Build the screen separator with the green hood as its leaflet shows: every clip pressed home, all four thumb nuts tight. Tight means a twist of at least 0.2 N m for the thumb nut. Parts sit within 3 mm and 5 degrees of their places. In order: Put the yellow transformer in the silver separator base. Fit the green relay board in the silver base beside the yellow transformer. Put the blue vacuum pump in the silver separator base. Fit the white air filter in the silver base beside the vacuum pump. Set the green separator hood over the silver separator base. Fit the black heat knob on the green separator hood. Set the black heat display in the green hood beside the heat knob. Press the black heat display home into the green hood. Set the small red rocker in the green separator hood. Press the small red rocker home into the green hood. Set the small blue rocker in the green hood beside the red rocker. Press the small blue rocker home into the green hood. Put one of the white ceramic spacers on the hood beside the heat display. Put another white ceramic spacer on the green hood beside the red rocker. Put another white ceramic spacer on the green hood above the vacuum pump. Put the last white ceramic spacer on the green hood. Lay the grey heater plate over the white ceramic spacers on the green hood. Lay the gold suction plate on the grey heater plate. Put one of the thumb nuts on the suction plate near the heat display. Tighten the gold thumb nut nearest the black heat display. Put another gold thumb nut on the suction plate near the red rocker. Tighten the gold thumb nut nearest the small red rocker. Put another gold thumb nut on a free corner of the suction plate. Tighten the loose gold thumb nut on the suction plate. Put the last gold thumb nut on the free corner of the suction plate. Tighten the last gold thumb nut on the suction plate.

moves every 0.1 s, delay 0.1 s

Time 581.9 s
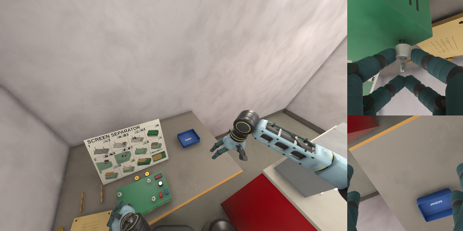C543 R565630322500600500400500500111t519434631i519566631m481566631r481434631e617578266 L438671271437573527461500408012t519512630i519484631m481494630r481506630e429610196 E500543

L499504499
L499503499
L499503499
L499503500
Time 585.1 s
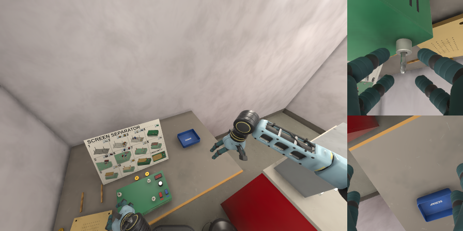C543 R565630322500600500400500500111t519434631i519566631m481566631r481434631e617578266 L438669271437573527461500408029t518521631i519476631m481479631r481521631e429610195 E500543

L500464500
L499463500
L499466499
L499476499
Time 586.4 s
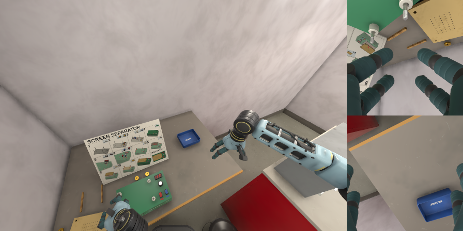C543 R565630322500600500400500500111t519434631i519566631m481566631r481434631e617578266 L437654272438574526463502407026t518521631i519479631m481479631r481521631e429608194 E500543

L466516532516476487500e499510515
L454517541522468482500e499512519
L443514548528460477500e497514523
L432507553534453472500e497514525
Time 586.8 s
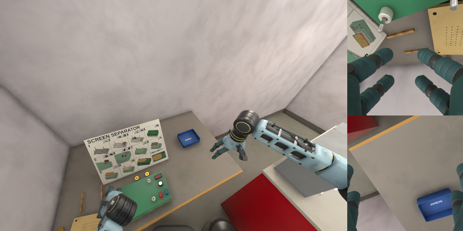C543 R565631322500600500400500500111t519434631i519566631m481566631r481434631e617578266 L423661284443579523498526404026t518521631i519479631m481479631r481521631e429613200 E500543

L424498555540447468500e498514526
L418486554545443465500e498512526
L414473549550441463500e498511526
L412461542553441462500e498509524
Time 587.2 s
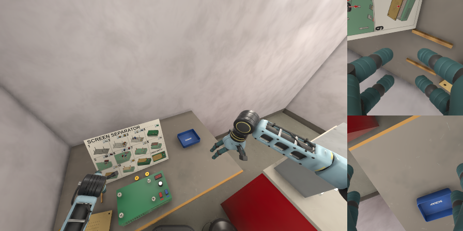C543 R565630322500600500400500500111t519434631i519566631m481566631r481434631e617578266 L402660300456585529556551434026t518521631i519479631m481479631r481521631e428616206 E500543

L413451532554443462500e500508522
L417446520553448464500e500507519
L425445510549454468500e501505516
L436450501542462474500
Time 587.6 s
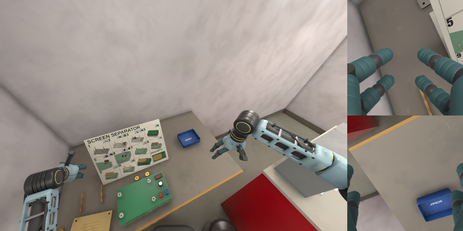C543 R565630322500600500400500500111t519434631i519566631m481566631r481434631e618578266 L376646311466578553594533511026t518521631i519479631m481479631r481521631e428619214 E500543

L450459496534471480500e503503510
L467472494523481487500
L482484496513489494500
L492492497506495498500
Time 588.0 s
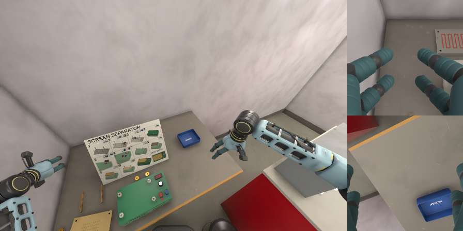C543 R565630322501600500400501500111t519434631i519566631m481566631r481434631e618578266 L360633311463564568588500547026t518521631i519479631m481479631r481521631e428620218 E500543

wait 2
L500500499
hold
R500501499 L500501499
R500505499e500506500 L500505499e499505499
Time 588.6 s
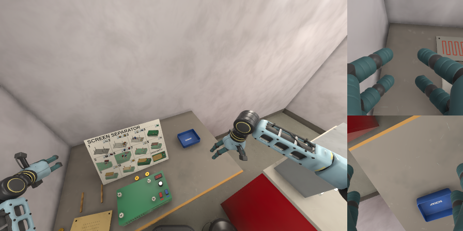C543 R565630322501600500400501500111t519434631i519566631m481566631r481434631e618578266 L359632310462562569587499549026t518521631i519479631m481479631r481521631e429620218 E500543

R500512499e500513500 L500512499e499513499
R500520499e500521500 L500520499e499521500
R500527499e500526500 L500527499e501526500
R500532499e499529500 L500532499e502528500
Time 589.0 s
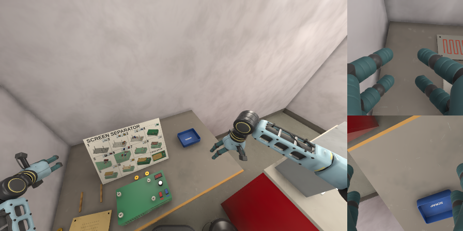C543 R565631322500600500400500500111t519434631i519566631m481566631r481434631e618579266 L359632311462562569587499549026t518521631i519479631m481479631r481521631e429621218 E500543

R500533499e499530500 L500533499e502528500
R500529498e500528500 L500529499e501528500
R500527498e500528500 L500527499e500528500
R500527499e500528500 L500528499e500528500
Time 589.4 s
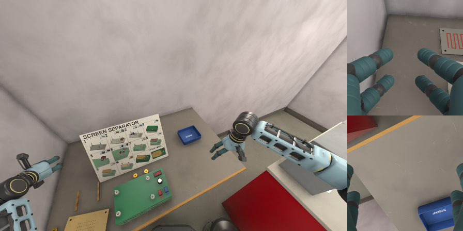C543 R565632322500600500400500500111t519434631i519566631m481566631r481434631e617578266 L359634310462562569587499549026t518521631i519479631m481479631r481521631e429620218 E500543

R500527499e500528500 L500527499e500528500
R500528499e500528500 L500528499e500528500
R500527499e500528500 L500526499e500528500
R500527499e500528500 L500527499e500528500
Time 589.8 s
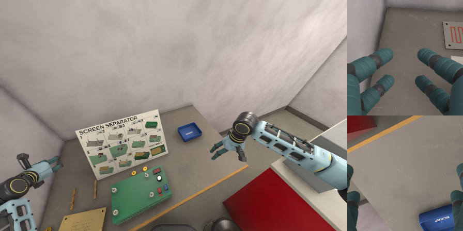C543 R565632322500600500400500500111t519434631i519566631m481566631r481434631e617578266 L359634311462562569587499549026t518521631i519479631m481479631r481521631e429620218 E500543

R500527499e500528500 L500527499e500528500
R500527499e500528500 L500527499e500528500
R500525499e500527500 L500525499e500528500
R500521499e500526501 L500521499e498527501
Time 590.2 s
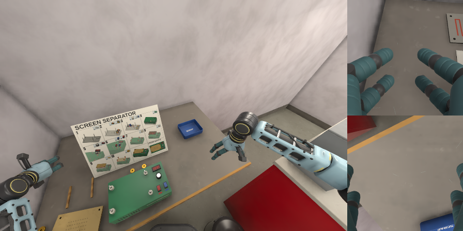C543 R565632322500600500400500500111t519434631i519566631m481566631r481434631e617580266 L359634311462562569587499549026t518521631i519479631m481479631r481521631e429621218 E500543

R500514499 L500514499
hold
R500502499
hold
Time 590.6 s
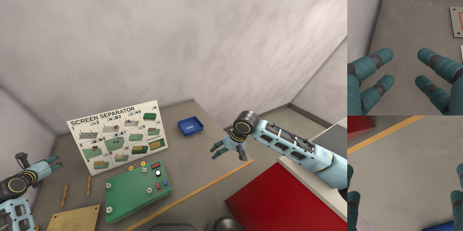C543 R565631322501600500400501500111t519434631i519566631m481566631r481434631e618578266 L359632310462562569587500549026t518521631i519479631m481479631r481521631e429620218 E500543

hold
hold
L500501511500506500500t500494500i500511500m500511500r500490501
L499501523500511500500
L498502534500515500500t500494500i500506500m500506500r500495501
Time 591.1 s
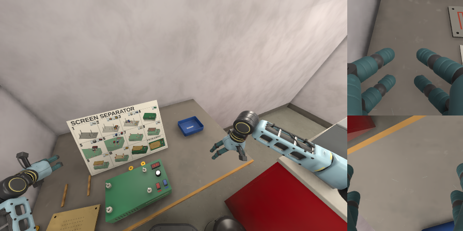C543 R565631322500600500400500500111t519434631i519566631m481566631r481434631e617578266 L359633312464562570589499546019t518519632i519483631m481483632r481517631e428620219 E500543

L497502538501517500500t500494500i500504500m500504500r500496500
L497501539501518500500t500497499i500504498m500504498r500495498
L498500539501518500500t500494497i500510496m500510496r500489496
L498500539500518500500t500498500i500501500m500501500r500499500
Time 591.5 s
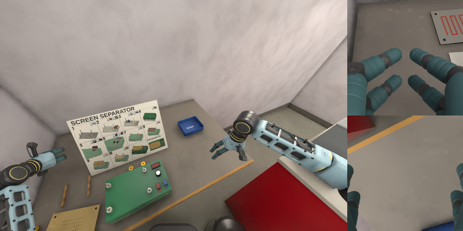C543 R565631322501600500400501500111t519434631i519566631m481566631r481434631e618578266 L359634325478562575596499529006t518512631i519490631m481490631r481510631e418619224 E500543

L499501540500518500500
L503502542500518500500i500496502
L509504544501518500500
L514505545501518500500
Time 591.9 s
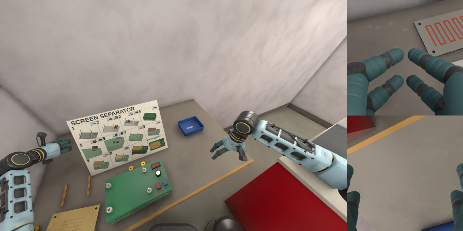C543 R565631322501600500400501500111t519434631i519566631m481566631r481434631e618578266 L360635341496562578600499507004t518511631i519490631m481490631r481510631e407614237 E500543

L516505543501517501500
L513503531500512501500
hold
hold
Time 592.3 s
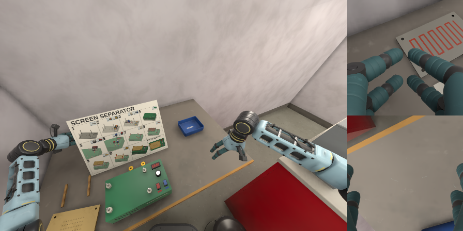C543 R565631322501600500400501500111t519434631i519566631m481566631r481434631e618578265 L364637351507562578600499492005t518511631i519490631m481490631r481510631e404611245 E500543

hold
hold
hold
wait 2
L501499500
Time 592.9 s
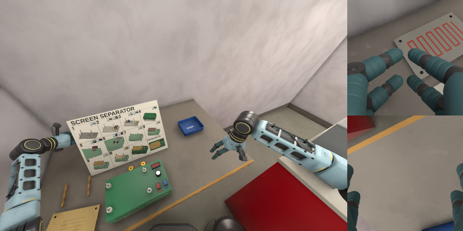C543 R565631322501600500400501500111t519434631i519566631m481566631r481434631e618578266 L364636352507562578600500491005t518511631i519490631m481490631r481510631e404610247 E500543

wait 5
L501499499
hold
hold
L505505508501503500500
L509510518501507500500
L512514525500509500500
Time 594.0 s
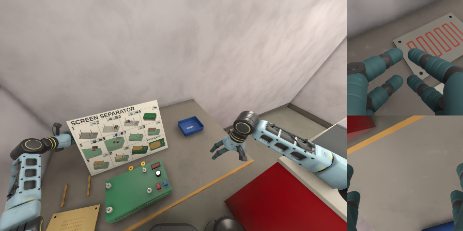C543 R565631322501600500400501500111t519434631i519566631m481566631r481434631e618578266 L365637353508562578600500490005t518511631i519490631m481490631r481510631e404610247 E500543

L513515528500510500500
L513516528500511500500
L513517527500511500500
L512521523500509500500
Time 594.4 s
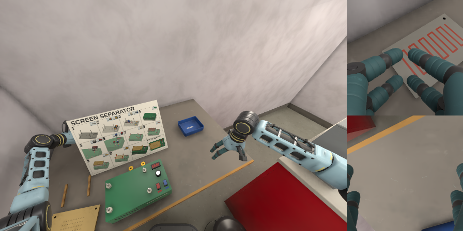C543 R565631322501600500400501500111t519434631i519566631m481566631r481434631e618578265 L369642362517562577598499479005t518511631i519490631m481490631r481510631e404607256 E500543

L512523519500508500500
L509518512
hold
hold
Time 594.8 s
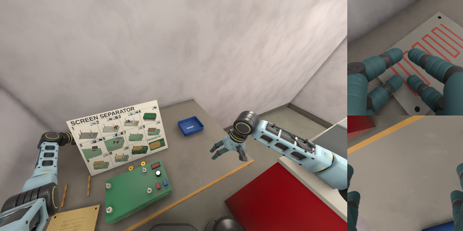C543 R565631321501600500400501500111t519434631i519566631m481566631r481434631e618578265 L373650369524562575595499470005t518511631i519490631m481490631r481510631e404601267 E500543

L501500499
hold
hold
L500500499
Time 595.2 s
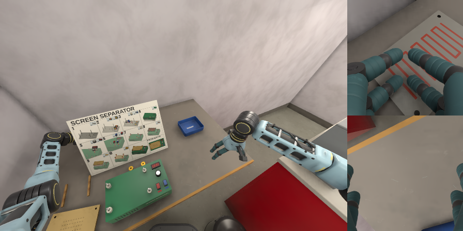C543 R565631322501600500400501500111t519434631i519566631m481566631r481434631e618578265 L373650370524562575595499469005t518511631i519490631m481490631r481510631e404601268 E500543

L500502499
L500503499
L501504499
L501504500
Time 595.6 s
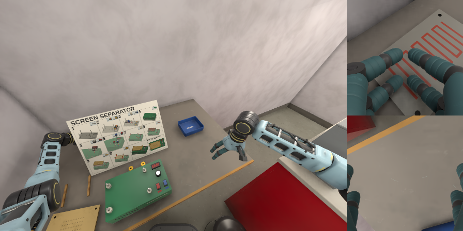C543 R565631322501600500400501500111t519434631i519566631m481566631r481434631e618578265 L373651370524562575595499469005t518511631i519490631m481490631r481510631e404601268 E500543

L501504500
L501504499
L501504499
L500504499
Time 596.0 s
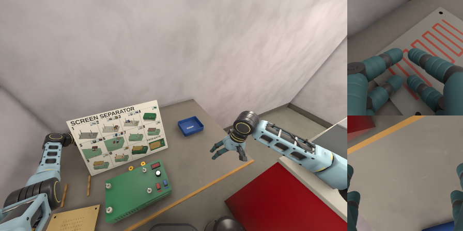C543 R565631322501600500400501500111t519434631i519566631m481566631r481434631e618578265 L373653370524562575595499469005t518511631i519490631m481490631r481510631e405601269 E500543

L500499499
hold
Lm500499500r500501500
hold
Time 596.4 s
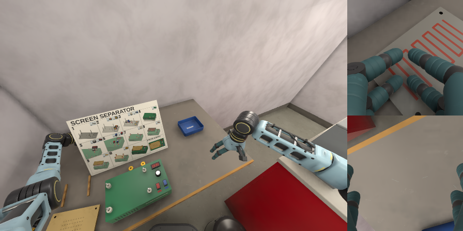C543 R565631322501600500400501500111t519434631i519566631m481566631r481434631e618578266 L373652370524562575595499469005t518511631i519490631m481490631r481510631e405600269 E500543

L501499498
hold
hold
L500500499
